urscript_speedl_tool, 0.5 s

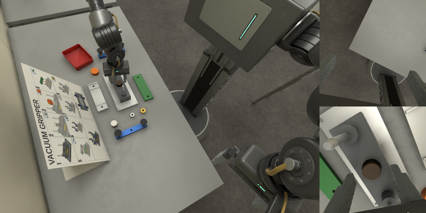R -116 749 499, 0 100 0, -98 0 -21, 55. L 226 406 23, 0 100 0, -68 0 73, 110. Base. Camera 840, 11 89 44, 99 -12 0

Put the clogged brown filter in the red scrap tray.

speedl(in_tool([0.000, -0.001, 0.032, 0.00, 0.00, 0.00]), a=5) # right
rq_move(129) # right
speedl(in_tool([0.000, 0.000, 0.000, 0.00, 0.00, 0.00]), a=5) # left
rq_move(0) # left
set_base([0.000, 0.000, 0.000])
